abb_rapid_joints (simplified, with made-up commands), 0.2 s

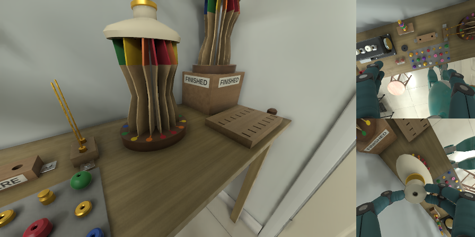R joints 147 49 -100 79 -53 92 71, 512 -68 1113, 0 0 -100, -96 26 0, 35, tips 0 -28 130, 12 24 131, -12 24 131. L joints 110 101 -44 119 -55 114 -34, 339 321 1127, 1 0 -100, 0 -100 0, 126, tips 0 75 145, 12 -74 147, -12 -74 147. Torso joints 413. Base. Head -19 27. Camera 186 -30 972, 84 -29 -45, -32 -95 0
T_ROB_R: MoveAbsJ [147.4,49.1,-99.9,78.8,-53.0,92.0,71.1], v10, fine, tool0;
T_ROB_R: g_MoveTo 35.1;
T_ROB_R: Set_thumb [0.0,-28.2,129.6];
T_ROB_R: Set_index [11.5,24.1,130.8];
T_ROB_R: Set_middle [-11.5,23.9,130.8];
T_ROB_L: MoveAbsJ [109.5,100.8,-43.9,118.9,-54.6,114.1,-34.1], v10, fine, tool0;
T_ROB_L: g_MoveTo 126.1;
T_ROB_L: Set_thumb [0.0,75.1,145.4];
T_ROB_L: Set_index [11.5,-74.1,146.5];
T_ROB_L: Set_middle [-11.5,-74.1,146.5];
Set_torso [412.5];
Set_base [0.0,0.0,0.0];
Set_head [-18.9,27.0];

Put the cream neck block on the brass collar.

T_ROB_R: MoveAbsJ [146.4,49.6,-100.1,80.8,-53.8,90.1,72.0], v80, fine, tool0;
T_ROB_R: g_MoveTo 20.6;
T_ROB_R: Set_thumb [0.0,-16.8,125.3];
T_ROB_R: Set_index [11.5,14.2,127.4];
T_ROB_R: Set_middle [-11.5,14.1,127.1];
Set_base [0.0,-0.1,0.0];
Set_head [-18.8,26.9];
